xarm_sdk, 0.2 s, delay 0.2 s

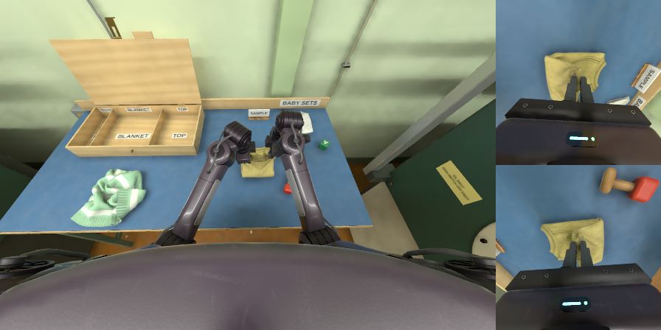R 534 -98 104, 13 14 -98, -99 1 -13, 7. L 530 6 104, 33 -11 -94, 95 5 32, 7. Base. Head 0 57. Camera 125 0 665, 54 0 -84, 0 -100 0
right.set_servo_cartesian([533.8, -97.7, 104.3, -172.6, 8.0, -89.7])
right.set_gripper_position(57)
left.set_servo_cartesian([530.0, 5.9, 103.7, 161.0, 7.1, 90.3])
left.set_gripper_position(51)
base.move(0.0, 0.0, 0.0)
head.move(0.0, 57.3)

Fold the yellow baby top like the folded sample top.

right.set_servo_cartesian([564.8, -96.0, 83.2, -174.8, 8.0, -89.4])
right.set_gripper_position(56)
left.set_servo_cartesian([560.4, 7.1, 82.8, 164.1, 6.4, 90.2])
left.set_gripper_position(54)
base.move(0.0, -0.1, 0.0)
